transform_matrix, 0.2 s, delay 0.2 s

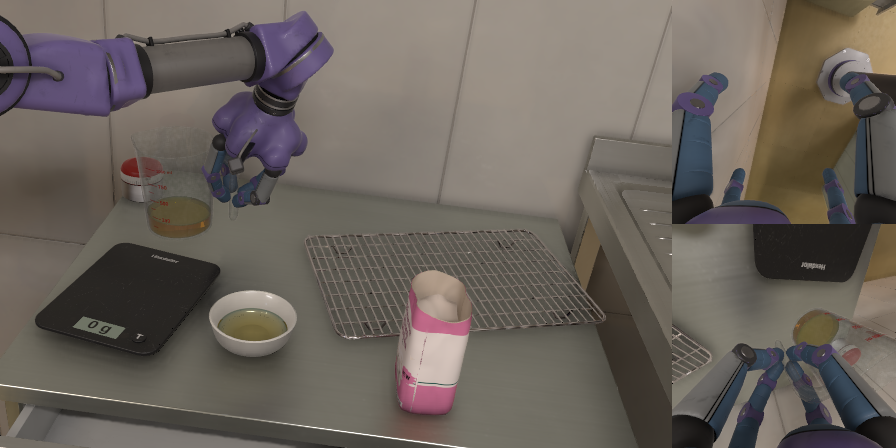R 771 -354 87, 7 38 -92, 38 85 38, 9, tips 0 -13 178, 16 1 179, 1 16 179, -12 -1 177. L 444 406 267, 0 0 -100, 0 -100 0, 195, tips 0 110 179, 110 0 179, 0 -110 179, -110 0 179. Camera -7 -1020 616, 74 46 -49, 57 -82 10
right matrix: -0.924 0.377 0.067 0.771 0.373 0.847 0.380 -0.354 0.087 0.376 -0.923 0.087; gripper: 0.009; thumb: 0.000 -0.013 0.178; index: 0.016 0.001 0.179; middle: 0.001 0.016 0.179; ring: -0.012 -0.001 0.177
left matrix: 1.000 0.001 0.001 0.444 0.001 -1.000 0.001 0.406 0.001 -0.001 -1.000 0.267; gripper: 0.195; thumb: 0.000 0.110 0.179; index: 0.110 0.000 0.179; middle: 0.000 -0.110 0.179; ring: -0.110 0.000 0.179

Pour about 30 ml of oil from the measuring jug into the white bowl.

right matrix: -0.923 0.380 0.060 0.771 0.371 0.836 0.404 -0.355 0.104 0.396 -0.913 0.120; gripper: 0.000; thumb: 0.000 0.008 0.163; index: -0.020 -0.002 0.154; middle: -0.001 -0.018 0.154; ring: 0.019 0.002 0.155
left matrix: 1.000 0.001 0.001 0.444 0.001 -1.000 0.000 0.406 0.001 0.000 -1.000 0.267
